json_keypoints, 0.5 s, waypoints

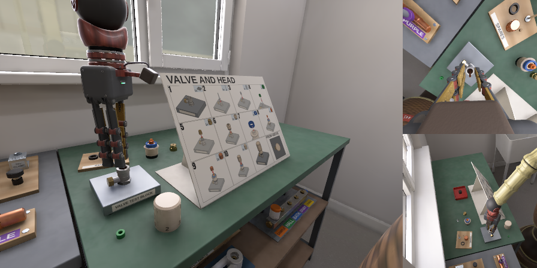R 560 -199 874, 0 0 -100, 37 -93 0, 26. Base. Camera 241 48 1046, 42 -85 -31, -89 -45 4
{"arm": {"points": [560.5, -199.1, 993.9, 551.3, -177.5, 874.0, 568.5, -220.4, 873.9]}, "base": [0.0, 0.0, 0.000]}

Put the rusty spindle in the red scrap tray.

{"arm": {"points": [559.7, -198.5, 993.6, 555.5, -189.0, 873.6, 563.1, -207.9, 873.5]}, "base": [0.0, -0.1, 0.000]}
